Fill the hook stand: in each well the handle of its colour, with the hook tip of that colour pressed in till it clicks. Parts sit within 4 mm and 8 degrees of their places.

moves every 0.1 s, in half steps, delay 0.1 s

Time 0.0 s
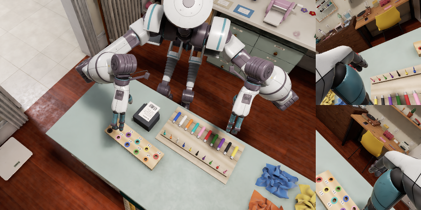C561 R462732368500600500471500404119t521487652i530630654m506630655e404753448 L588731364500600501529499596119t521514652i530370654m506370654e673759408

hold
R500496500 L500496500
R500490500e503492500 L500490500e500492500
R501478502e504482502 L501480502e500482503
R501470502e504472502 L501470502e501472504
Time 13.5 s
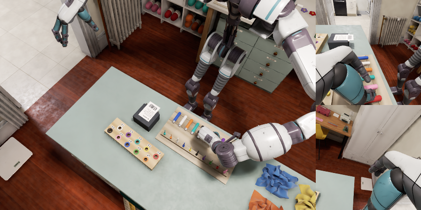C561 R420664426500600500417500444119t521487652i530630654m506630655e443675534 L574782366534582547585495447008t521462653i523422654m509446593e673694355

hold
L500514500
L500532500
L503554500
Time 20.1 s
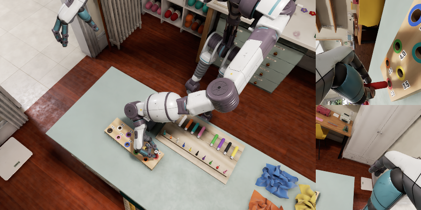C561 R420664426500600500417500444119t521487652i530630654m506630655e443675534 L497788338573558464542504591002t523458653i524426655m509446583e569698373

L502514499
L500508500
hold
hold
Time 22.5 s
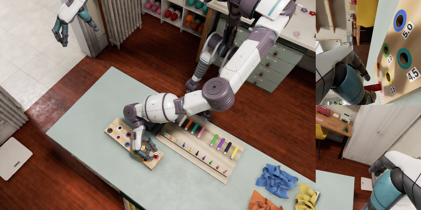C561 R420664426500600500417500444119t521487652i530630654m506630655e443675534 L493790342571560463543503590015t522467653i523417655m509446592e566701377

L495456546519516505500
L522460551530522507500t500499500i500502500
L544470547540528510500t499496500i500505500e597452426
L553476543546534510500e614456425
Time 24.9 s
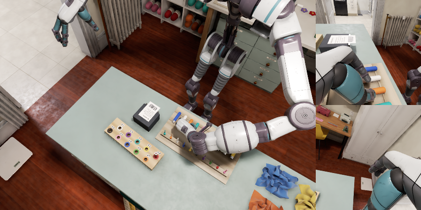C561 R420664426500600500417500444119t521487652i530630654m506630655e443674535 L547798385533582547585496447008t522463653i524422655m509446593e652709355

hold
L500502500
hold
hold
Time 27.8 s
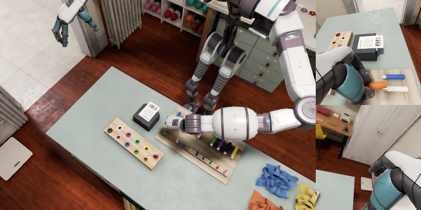C561 R420664426500600500417500444119t521487652i530630654m506630655e443674534 L527780372529595513595472489002t522457653i524425655m509444581e644689349

L447486467450466493500t501491497i501508497m500500498
L446490466450466493500
L446494463450468493500i501509498m500500499e411484503
L446498463450468493500t501491498
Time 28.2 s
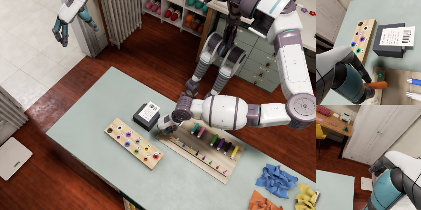C561 R420664426500600500417500444119t521487652i530630654m506630655e443674534 L518778365533594491593469519002t522457653i524426654m509444579e629685349

L445500461448466492500
L446506463448466492500
L445508461448466492500
L447510460448468492500e372512537
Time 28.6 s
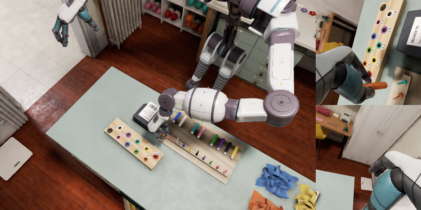C561 R420664426500600500417500444119t521487652i530630654m506630655e443674534 L506777355544583467581478554001t522457653i524426655m509444579e607686353

L446514459450468491500e370516547
L443518453450468491500e371526559
L438520449453470491500e376536568
L435526444462476494500e390540570
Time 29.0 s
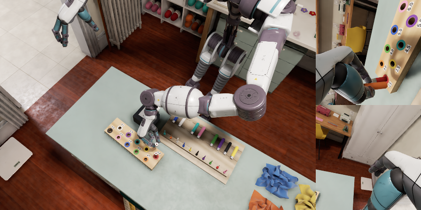C561 R420664426500600500417500444119t521487652i530630654m506630655e443674534 L494779344558567453566496575001t522457653i524426655m509444579e581690364

L436532443474484495500e406542567
L452530454485492497500
L471528472
L490518487
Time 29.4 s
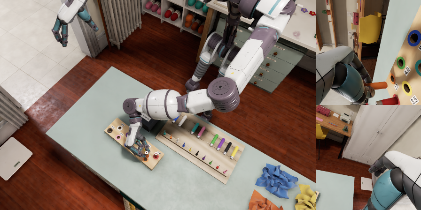C561 R420664426500600500417500444119t521487652i530630654m506630655e443674535 L484784335563560451559504581001t522457653i524426655m509444579e567697375

L499510496
Lt502492498i501507498
Lt502495499i501504499
Lt502496499i501503499m500500502
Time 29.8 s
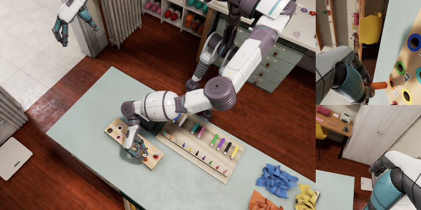C561 R420664426500600500417500444119t521487652i530630654m506630655e443674535 L483785334563560450560505580001t522457653i524426655m509444579e567698375

Li500503499m500501503
Lm500501503
Lt500496499m500500502
hold
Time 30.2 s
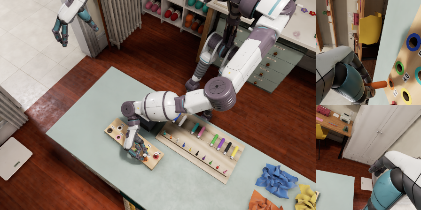C561 R420664426500600500417500444119t521487652i530630654m506630655e443674535 L483785334563560450560505580002t523457653i524425655m509445582e567698375

L501504502498500501500
L501510504
L501514504
L501514502
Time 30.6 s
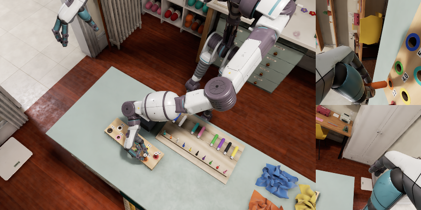C561 R420664426500600500417500444119t521487652i530630654m506630655e443674535 L484786335562560450560505580002t523457654i524425655m509445583e567699375

L502514499
L500514500
hold
L500504500
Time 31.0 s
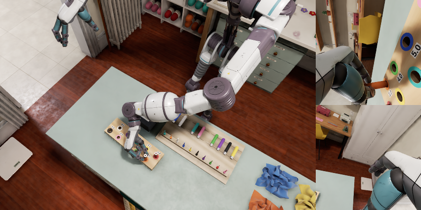C561 R420664426500600500417500444119t521487652i530630654m506630655e443674535 L484789335562560450560505580002t523457653i524425655m509445583e567701376

L500500500
hold
L500500500
L500508500
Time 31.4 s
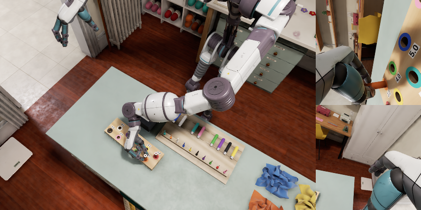C561 R420664426500600500417500444119t521487652i530630654m506630655e443674535 L484789335562560449560505580002t523457653i524425655m509445583e567701376

L500516500
L500522500
L500520500
L498516501
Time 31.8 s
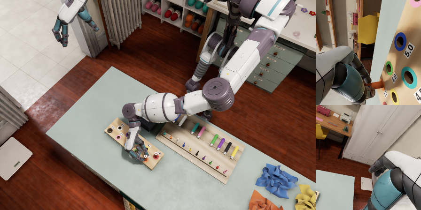C561 R420664426500600500417500444119t521487652i530630654m506630655e443674535 L484793335563560450560505580002t523457653i524425655m509445583e566704377

L498512501t500497499m500500501
Lt500499500i500501500
Lt500501500i500499500m500500499
Lm500500499
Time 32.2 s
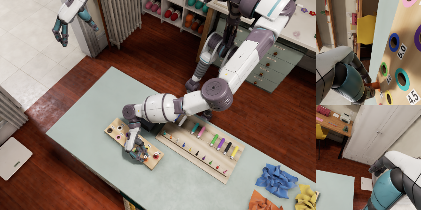C561 R420664426500600500417500444119t521487652i530630654m506630655e443674535 L483795335562560449560505580003t522458654i524424655m509445583e566705378

Lt500501500i500499500
Li500499500
Lt500503500i499497500
Lt500507500i499494500m500500503
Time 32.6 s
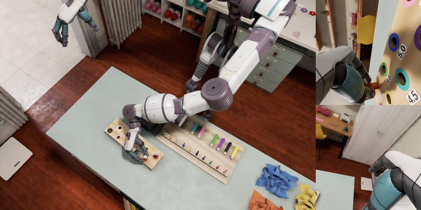C561 R420664426500600500417500444119t521487652i530630654m506630655e443674535 L484795335562560449560505580004t522459654i524423655m509445582e566705378

Lt500508500i499493500m500502505
Lt499506500i499496500m500501505
Lm500502505
L498498501m500501504
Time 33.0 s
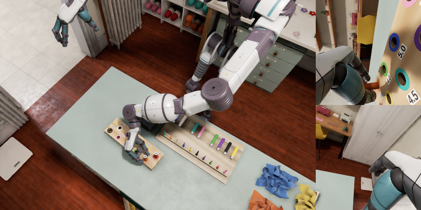C561 R420664426500600500417500444119t521487652i530630654m506630655e443674535 L484795335562560449560506580015t522467654i523417655m509446588e566705378

L492492509m500500503
L481480517e485486507
L478464530m499499502e484474502
L484450538503502500500e494466492
